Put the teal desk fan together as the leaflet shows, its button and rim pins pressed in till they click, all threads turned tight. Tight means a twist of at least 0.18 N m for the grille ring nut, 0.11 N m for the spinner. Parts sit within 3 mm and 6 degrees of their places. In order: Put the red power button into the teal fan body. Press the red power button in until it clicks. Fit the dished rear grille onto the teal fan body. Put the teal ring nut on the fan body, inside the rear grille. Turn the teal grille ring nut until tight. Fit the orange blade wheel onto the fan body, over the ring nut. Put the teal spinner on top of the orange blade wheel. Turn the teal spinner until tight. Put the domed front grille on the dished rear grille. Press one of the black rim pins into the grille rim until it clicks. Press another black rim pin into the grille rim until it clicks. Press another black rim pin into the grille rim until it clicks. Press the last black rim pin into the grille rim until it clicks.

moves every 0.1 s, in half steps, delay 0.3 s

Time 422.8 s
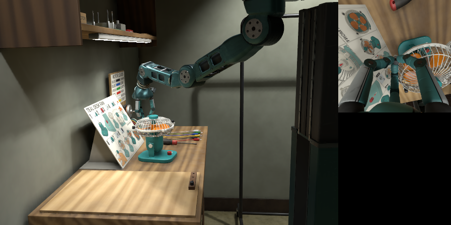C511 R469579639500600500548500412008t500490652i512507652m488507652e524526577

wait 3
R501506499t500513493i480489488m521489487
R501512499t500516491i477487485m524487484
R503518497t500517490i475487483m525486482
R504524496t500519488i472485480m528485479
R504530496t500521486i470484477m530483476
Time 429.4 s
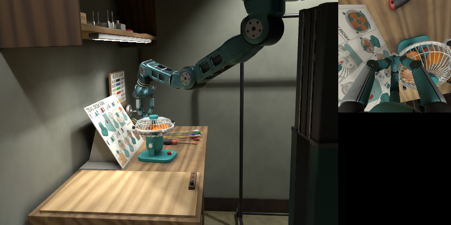C511 R469577638500600500548500412000t500493653i507504653m493504653e524527577

R504534496m513493492
R506542495
R506544495
hold
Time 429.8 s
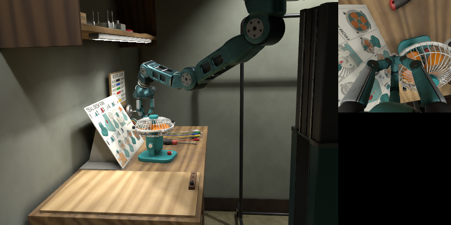C511 R469577638498600502548502412000t500493653i506504653m493504653e525528576

hold
R504534496t500508495i489494493m510494493
R503522497t500499498i498499497m501499497
R501510499t500488499i509505499m491505499
R500496500t500485500i513507500m488507500
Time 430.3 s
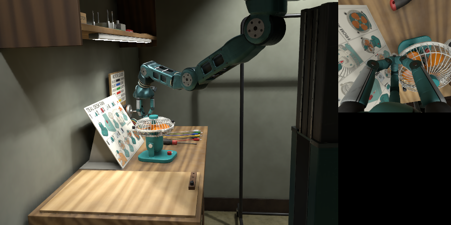C511 R469577638498600502548503412000t500493653i506504653m493504653e525529576

R499476501t500484502
R500460500t500492501
R501464499t500498500
R501478499t500501500
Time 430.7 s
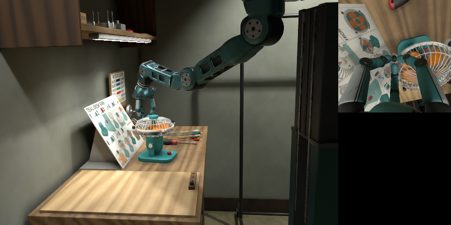C511 R469577638500600500548500412019t500481652i515509652m485509652e524528576

R500488500
R499494501
hold
hold
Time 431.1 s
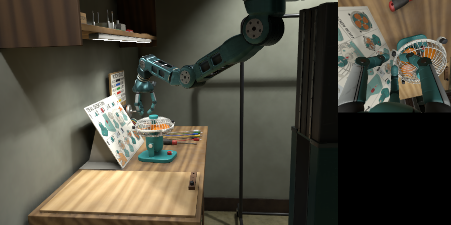C511 R470570638500600500548500412028t500477652i519511653m481511652e524526577

hold
R501480499
R499458496501502501500
R490440477504514504500
